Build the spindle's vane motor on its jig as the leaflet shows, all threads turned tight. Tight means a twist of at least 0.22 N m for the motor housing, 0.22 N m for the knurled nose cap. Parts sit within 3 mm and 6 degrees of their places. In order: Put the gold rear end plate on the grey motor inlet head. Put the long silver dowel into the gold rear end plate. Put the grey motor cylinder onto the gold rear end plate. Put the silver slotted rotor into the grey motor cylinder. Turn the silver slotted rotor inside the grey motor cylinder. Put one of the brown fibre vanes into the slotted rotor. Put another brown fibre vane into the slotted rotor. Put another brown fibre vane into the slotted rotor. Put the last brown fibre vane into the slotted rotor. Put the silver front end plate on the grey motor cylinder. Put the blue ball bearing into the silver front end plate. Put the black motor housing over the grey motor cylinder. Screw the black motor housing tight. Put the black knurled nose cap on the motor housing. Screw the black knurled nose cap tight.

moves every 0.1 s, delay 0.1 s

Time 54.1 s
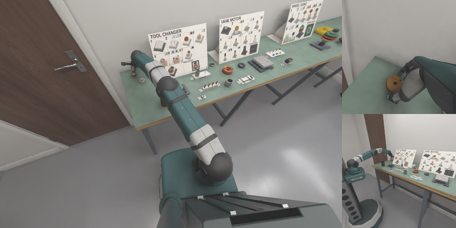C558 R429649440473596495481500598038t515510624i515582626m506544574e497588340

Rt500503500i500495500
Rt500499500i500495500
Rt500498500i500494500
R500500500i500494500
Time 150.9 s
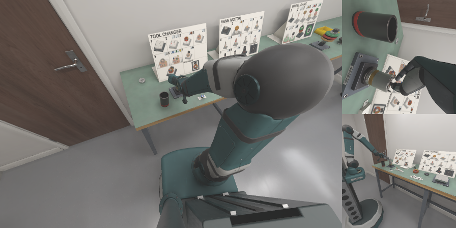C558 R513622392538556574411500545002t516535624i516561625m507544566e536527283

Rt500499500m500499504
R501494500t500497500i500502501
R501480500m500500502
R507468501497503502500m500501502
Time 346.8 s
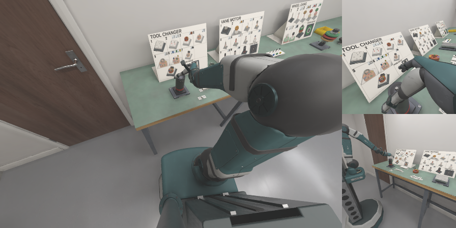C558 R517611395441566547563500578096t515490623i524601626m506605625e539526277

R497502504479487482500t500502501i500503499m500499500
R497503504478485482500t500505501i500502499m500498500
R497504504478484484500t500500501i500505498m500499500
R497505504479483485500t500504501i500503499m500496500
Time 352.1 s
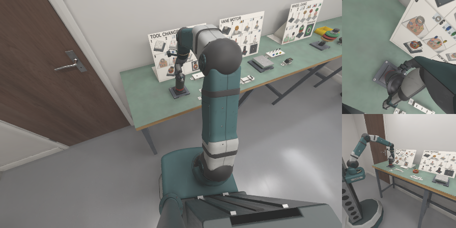C558 R515626396526580445466560572092t515493624i524600625m506600625e530543321

R496500496500443500500
R497500495500443500500
R497500494500442500500
R498500494500442500500
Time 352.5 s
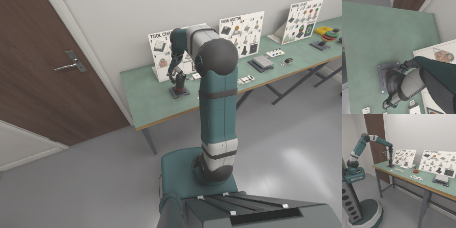C558 R515626395555580476427560532092t515493624i524600625m506600625e528542320

R500500494500443500500
R502500494500443500500
R503500495500443500500
R503500495499442500500
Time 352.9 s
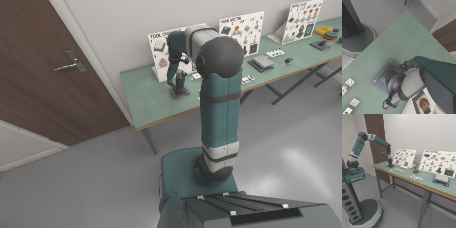C558 R515626395555580525427560468092t515493624i524600625m506600625e528539314

R504500496499442500500
R505500497500443500500t500505500i500495500m500495500
R506499498500443500500t500501500
R505500499500455500500t500499500i500496500m500495500
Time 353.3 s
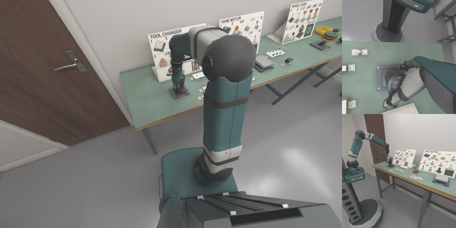C558 R515626395512580559483560422085t515496624i524596626m506596625e530534307

R502500499500477500500i500496500m500495500
R500500500i500496500m500495500
Ri500496500m500495500
Ri500496500m500495500
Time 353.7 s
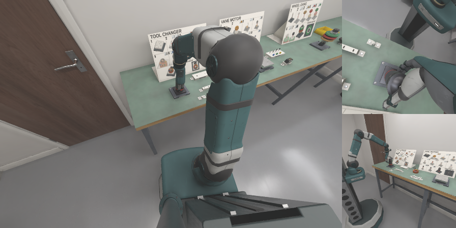C558 R515626394500580560500560420083t515493624i524592626m506591625e531534306

R500500500500502500500i500496500m501500500
R498500501500521500500t500504501i500499500m500499500
R495500502500543500500t500508502i500498501m500497500
R494500503500555500500i499499500m500496500
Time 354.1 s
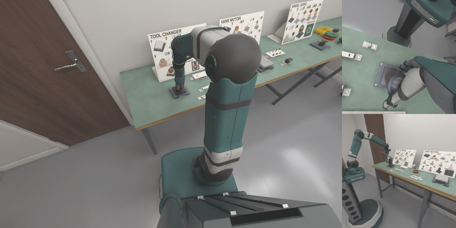C558 R515626394518580558476560424080t515495625i524591626m506590625e530535307

R495501504500557500500t501505501i499497500
R497501504500558500500t503506501i499496500m500496500
R497501505500558500500t504507501
R498501506500558500500
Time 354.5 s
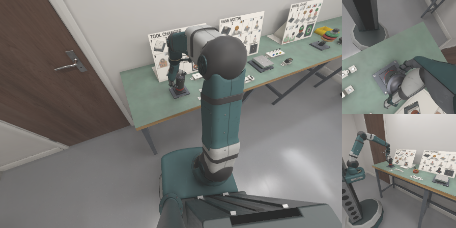C558 R515626395555580525428560466078t514496625i524589626m507589625e528538314

R500501507501557500500t503507501m499495499
R501501507501558500500t502509501i499496500m499494499
R502501506501558500500t502510501i499495500
R503501506501558500500m500494500
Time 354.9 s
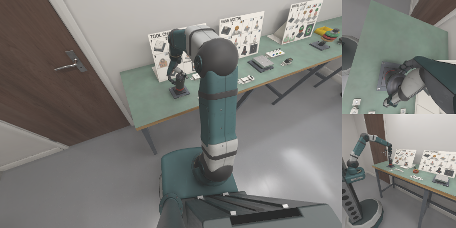C558 R514626395556580477426560530077t515497625i524589625m506589625e528542319

R505501505500558500500
R506501505500558500500
R507502503500558500500m499493500
R507501502500558500500m499494500
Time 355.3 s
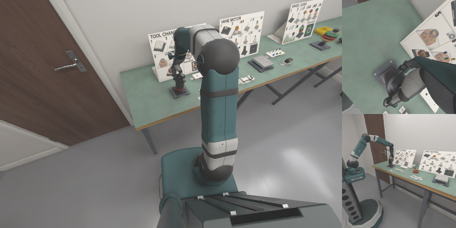C558 R515626396526580446465560572076t515497625i524588625m507589625e530543321

R507501500499558500500
R507501499499558500500
R507501497499558500500
R506501496499558500500t501509502m500494500
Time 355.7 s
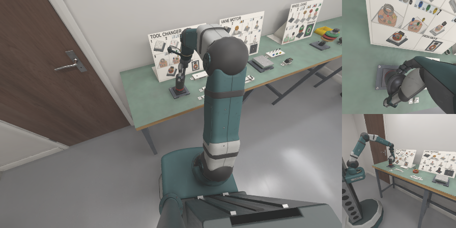C558 R516626396477580445530560575076t515497625i524588625m506588625e533541319

R505501495499558500500
R504501494499558500500
R502502493499558500500i500498500
R501502493498558500500t502510501
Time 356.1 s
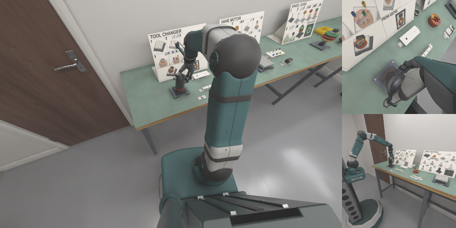C558 R516626396442580486577560520077t515496625i524587625m507589625e535536311

R499502493498558500500
R498502493499558500500i499497500
R496501493499558500500t501507501i499498500m499494500
R495501494499557500500t500503501i500499500m500498500
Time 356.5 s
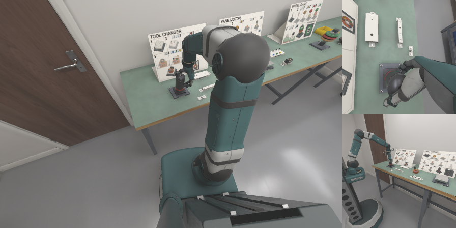C558 R516626395450580534566560456077t515497625i524588625m507590625e534533306

R494501496499555500500t500499500i500501500m500501500
R496501498500537500500t501497500i500503500m500503500
R498501499500515500500t501496499i500505500m500505500
R500500500500503500500t501495499i499511500m500511500
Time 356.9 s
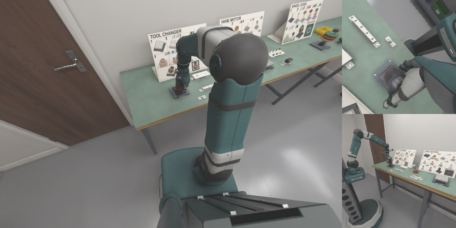C558 R516626394474580554534560428084t515493624i525592625m507593625e533533305

R500500500t500496499m500508500
R500500501500497500500t500499500i499505500
R502500502500479500500t500504501
R504500503500458500500i500499500
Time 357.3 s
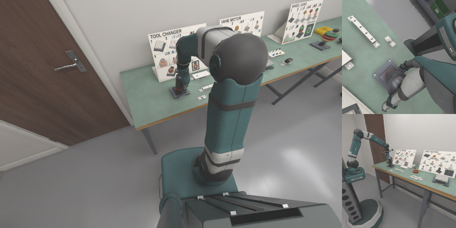C558 R516627395472580553538560429096t515490624i524601625m507600625e533533305

R505500504500445500500
R503500505500443500500
R502500506500442500500
R501500506500442500500
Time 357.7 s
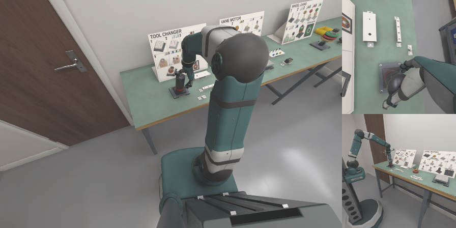C558 R516627395441580512578560483092t515493624i524600625m507601625e535535308

R500500506501442500500
R498500506501442500500
R497500505500443500500
R496500504500443500500
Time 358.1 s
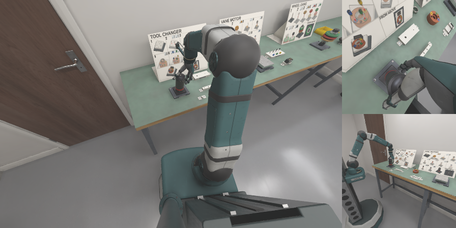C558 R516626396448580470569560540092t515493624i524600625m507601625e535537313

R495500503500443500500
R494500503500442500500
R494500502500442500500
R495500500500442500500
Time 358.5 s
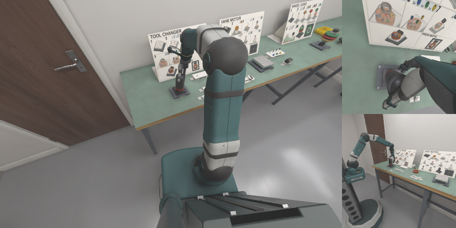C558 R515626396494580440509561579092t515493624i524600625m507601625e532542320

R495500498500443500500
R494500498501443500500
R495500497500442500500
R496500495500442500500
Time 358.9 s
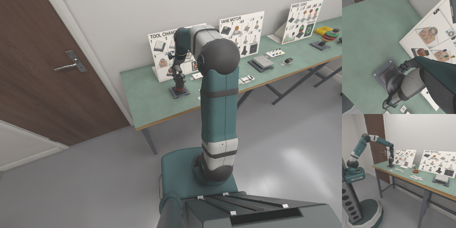C558 R515627396535580451453560565092t515493624i524600625m507601625e530543321

R497500495500443500500
R498500494500443500500
R499500494500443500500
R500500494500442500500
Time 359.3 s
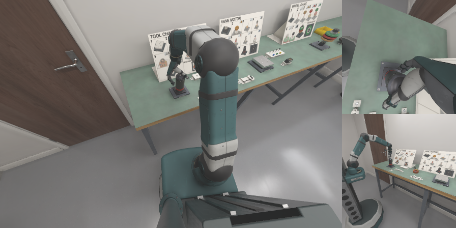C558 R515627395560580493421560509092t515493624i524600625m507601625e528541318

R502499495500442500500
R503500495499443500500
R504500495499443500500
R505500496500443500500t500505500i500495500m500495500
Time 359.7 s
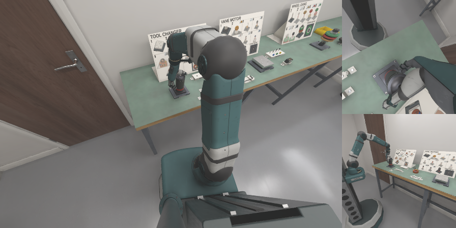C558 R515627395541580544446560441092t515493624i524600625m507601625e529537310

R506500497500443500500t500501500
R506500498500445500500t500499500i500495500m500495500
R503500500500463500500i500495500m500495500
R501500500500485500500i500495500m500495500
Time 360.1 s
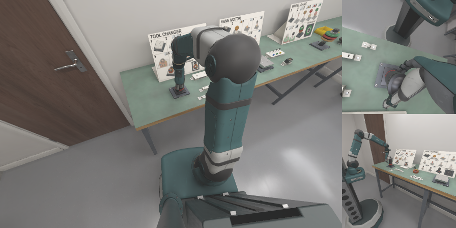C558 R515627394502580561498561420085t515493624i524593625m507594625e531534306

Ri500495500m500495500
Ri500499500m500495500
R500500500500500500500t500501500i500499500m500499500
R499500501500510500500t500506501i500497500m500499500
R496500501500532500500t500508502m500498500
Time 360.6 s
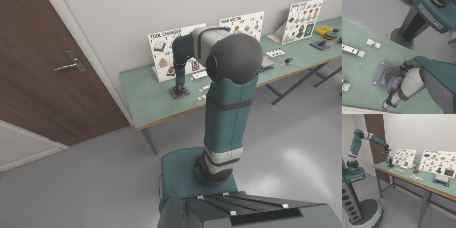C558 R515627394500580560500560420082t515493624i524591625m507591625e531534306

R494500502500550500500t500507501i499496500m500496500
R494500503500557500500t501507501i499496501
R496501504500558500500t502508501i499495501m500496500
R497501505500558500500t503509501i499494500m500495499
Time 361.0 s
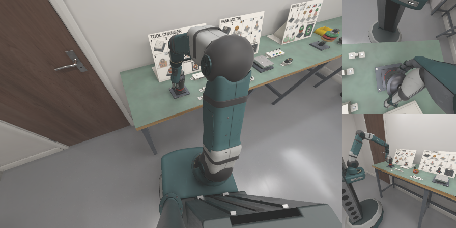C558 R515626394539580545448560439078t513496625i524589626m507590625e528537311

R497501507501558500500t504510502i499494500
R498502507501558500500
R500502507501559500500m499495500
R502502507501558500500
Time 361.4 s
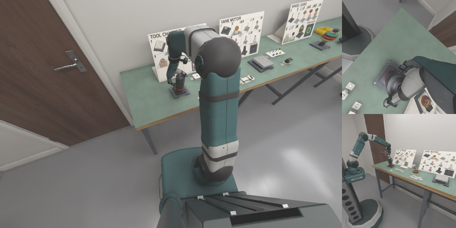C558 R514626395560580507421560489077t515496625i524588625m507589625e527540316

R503501507501558500500i499496500
R505502507501558500500t501510501
R506502506500559500500
R506502504500558500500
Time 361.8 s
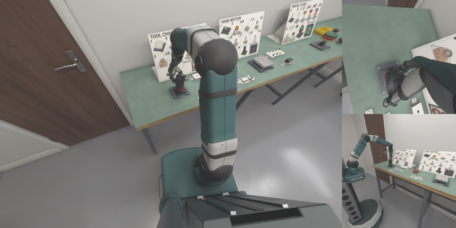C558 R515626396542580457445560558077t515497625i524588625m506589625e530543321

R507502502500558500500
R507501501500558500500
R508501500499559500500t502509501
R508501498499559500500
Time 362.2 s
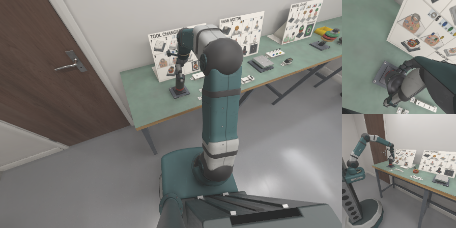C558 R515626396496580441506560580076t515497625i524587625m506589625e533541319

R507502497499558500500
R506501496499558500500
R505501494499558500500
R503501494499558500500t502509502
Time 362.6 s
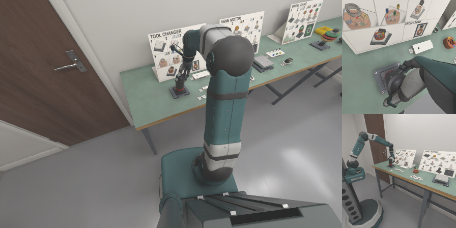C558 R516626396453580464563560550076t515497625i524587625m507589625e535537313

R502501493499558500500
R500501493499558500500i498496500
R499501493499558500500
R497502494499558500500
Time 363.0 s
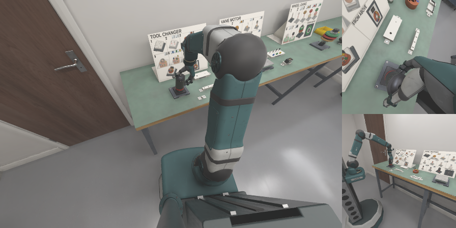C558 R516626395441580511579560487077t516497625i524588625m507589625e535534307

R496502494499558500500t501505501i499497500m500497500
R494502495499557500500t500501500i500499500m500499500
R495501497499547500500t500498500i500502500m500502500
R497501499500526500500t501497500i500504500m500505500
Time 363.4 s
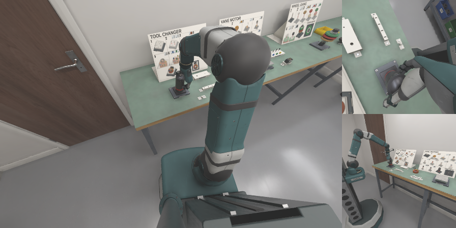C558 R516627394467580550544560434079t515495625i524589625m507590625e533533305

Rt501496499i500510500m500511500
Rt500496499m500509500
Rt500496499i500507500
R501500501500489500500t499500500
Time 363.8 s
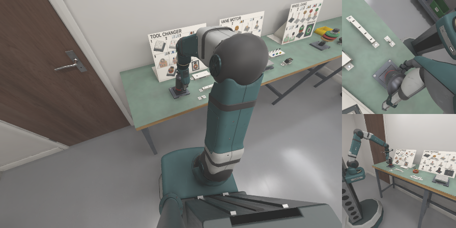C558 R516627394474580555534560428093t516490624i524598625m507599625e533533305

R503500502500468500500t500504501
R504500504500450500500t500505501i500499500
R504500505500443500500
R503500506500443500500
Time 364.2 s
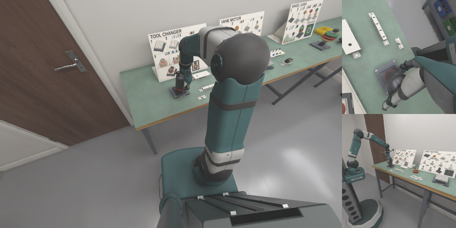C558 R516627395455580540560560447093t515492624i524600625m507600625e534533306

R501499506500442500500
R500499506500442500500
R499500506500443500500
R498500505500442500500
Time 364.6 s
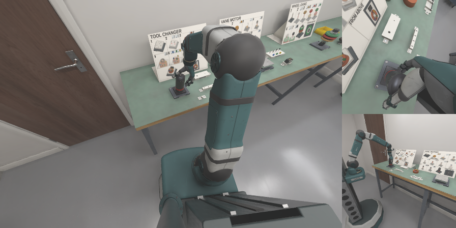C558 R516627395441580487578560517092t515493624i524600625m507600625e535537312

R496500505501442500500
R495500504501443500500
R495500503500443500500
R495500502500442500500
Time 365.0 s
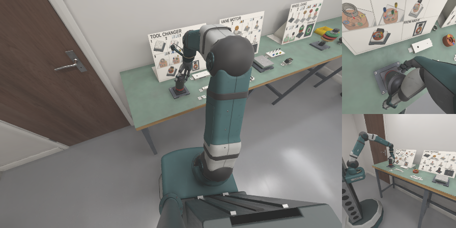C558 R516627396470580448540560569092t515493624i524600625m507600625e533541318

R494501501500442500500
R494500499500442500500
R494500498500442500500
R495500497500443500500
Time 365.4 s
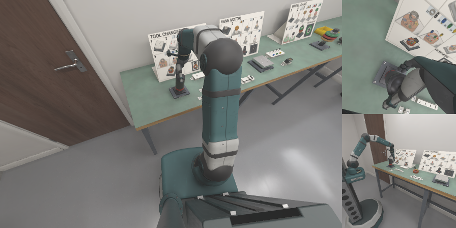C558 R515627396519580443475560576092t515493624i524600625m507600625e530543321

R496500496500443500500
R497500495500443500500
R497500495500442500500
R498500494500442500500
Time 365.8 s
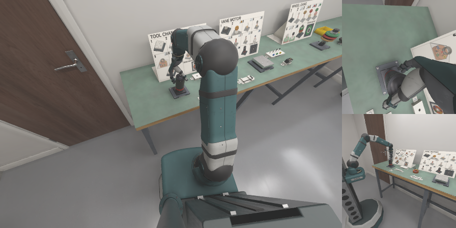C558 R515627395552580470431560541092t515493624i524600625m507600625e528542320

R500500494500443500500
R501500494500443500500
R502500494499442500500
R504499495499443500500
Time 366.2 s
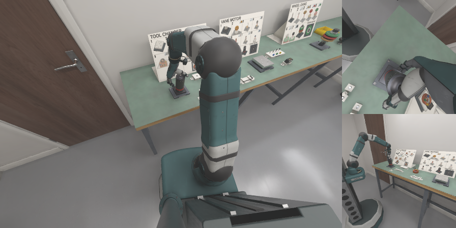C558 R515627395555580524427560469092t515493624i524600625m507600625e528538313

R505500496500443500500
R505500497500443500500t500501500i500495500m500494500
R506500497500443500500
R505500499500453500500i500495500m500494500
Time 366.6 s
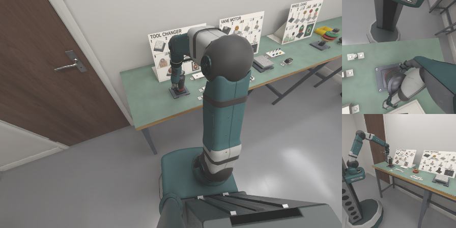C558 R515627395526580555466560428090t515494624i524598625m507599625e529535308

R502500499500475500500i500495500m500494500
R500500500499492500500i500495500m500495500
Ri500495500m500495500
R500500500500500500500i500499500m500495500
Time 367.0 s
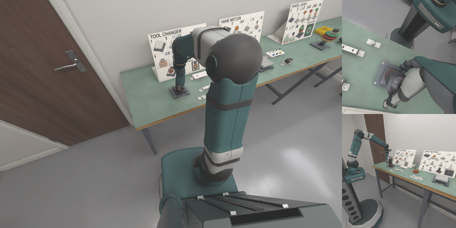C558 R515627394500580560500560420082t515494624i524591625m507591625e531534306

Rt500504501i500499500m500499500
Rt500508501i499497500m500498500
R500500501500503500500t500509501
R498500501500521500500t500509501i499496500m500496500
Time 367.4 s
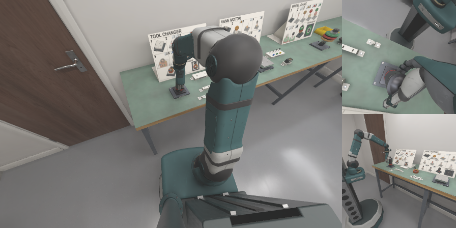C558 R515627394500580560500560420079t516496624i524590625m507590625e531534306

R496500501500542500500t500509501i500494500m500494500
R494501503500554500500t502510501i500494500m499493499
R494501504501557500500t503510501i499494500m499492499
R495501505501558500500m499493500
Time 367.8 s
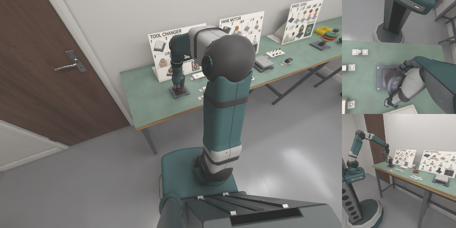C558 R515627394534580549455560434076t514498624i525588625m507589625e529537311

R497501506501558500500
R498501507501558500500t502510501
R499501507502557500500
R501501507502558500500
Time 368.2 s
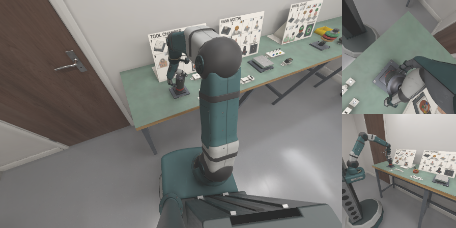C558 R515627395559580513423560480076t515498624i524588625m506589625e527540316

R502501507501558500500
R503502507501558500500
R505502506501557500500
R506501505500557500500t502511502
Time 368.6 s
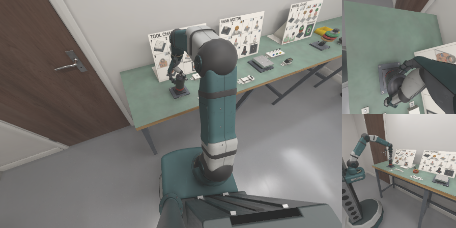C558 R514627396546580462439560551076t515497624i524587625m506589625e529543321

R507501504500557500500
R508502502500558500500
R507502500500558500500
R507502499499558500500t503511501
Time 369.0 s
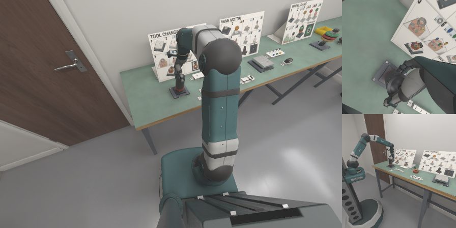C558 R515627396509580441487560579076t515497625i524587625m506588625e531542320

R507502497499558500500
R507502496499558500500
R506502495499557500500t501511501
R504502494499557500500
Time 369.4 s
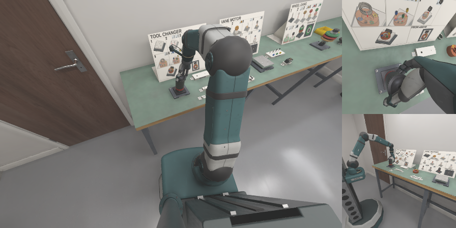C558 R516627396462580454550559563075t516498624i524587625m506589625e534539316

R503502493498558500500
R502502491498558500500
R500502491499558500500
R498502492499558500500
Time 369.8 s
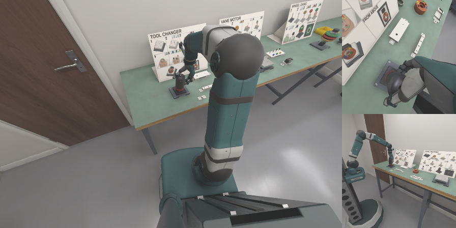C558 R516627396440580496580560507075t516498624i524587625m507590625e535535310

R497502492498558500500t501508501i499497500m500493499
R495502493499557500500t500503500i499499500m500497500
R494501494499555500500t500499500i500501500m500501500
R496501497500537500500t501497500i500502500m499503500
